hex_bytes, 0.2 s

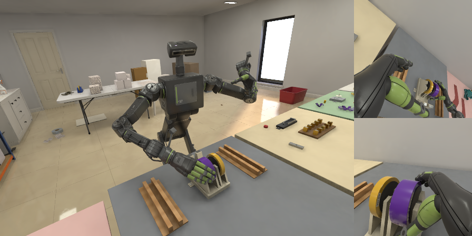R 74 490 568, 69 70 19, 52 -29 -80, 96, tips 16 -22 118, 21 115 119, 4 115 120, -12 116 116, -28 113 96. L 334 231 888, -70 29 -65, -71 -39 59, 96, tips 15 12 123, 21 -106 124, 4 -106 125, -13 -107 122, -28 -104 102. Base. Camera 580, -3 39 92, 100 7 0

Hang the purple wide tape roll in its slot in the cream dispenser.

84A7F870280E7F08060008008008008008008008008008008008008008008008008007FB800800800800000800800800800800800800800800800800800800800800800800800
